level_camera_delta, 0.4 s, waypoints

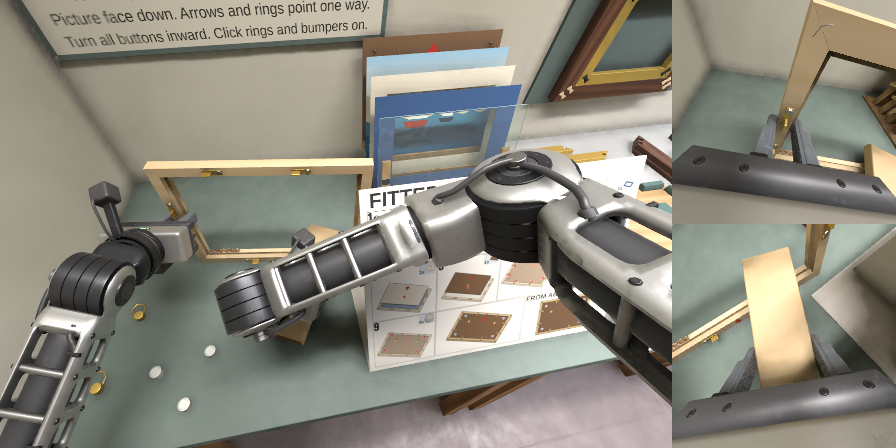R -62 485 257, 16 84 52, 95 0 -30, 71. L -268 400 348, -1 48 88, 100 -1 2, 21. Base. Head 5 50. Camera 533, 0 77 64, 100 0 0

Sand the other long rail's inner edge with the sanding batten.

R506511529500503501490 L500503500500500499479 B500500500
